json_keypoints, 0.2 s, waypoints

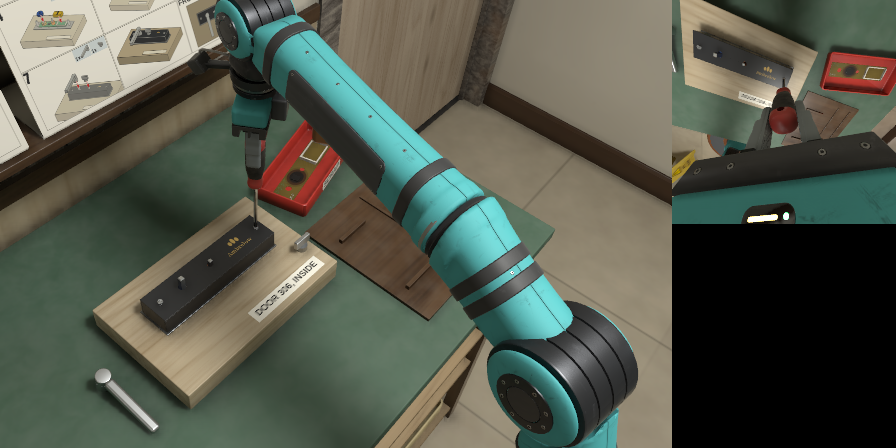R 827 -91 264, 1 0 -100, 61 -79 0, 31. Base. Camera 250 427 992, 41 -52 -75, -72 -69 8
{"arm": {"points": [826.5, -91.1, 384.2, 811.7, -70.7, 264.1, 842.9, -111.3, 264.3]}, "base": [0.0, 0.0, 0.000]}

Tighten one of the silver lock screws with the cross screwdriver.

{"arm": {"points": [830.4, -92.0, 387.6, 815.5, -76.7, 267.7, 844.4, -106.6, 267.5]}}
